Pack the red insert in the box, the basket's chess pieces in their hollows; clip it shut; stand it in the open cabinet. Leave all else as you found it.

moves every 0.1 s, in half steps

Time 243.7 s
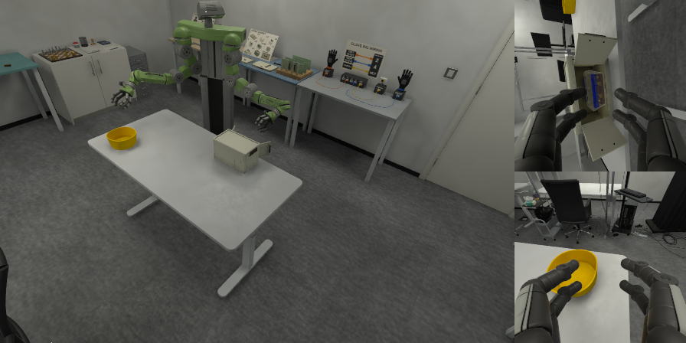C540 R271740713460553425412499547060t518462646i518538646m482538646r482463646e354722809 L521762698428544447536590526040t518528647i518472646m482472646r482528646e502728774

done
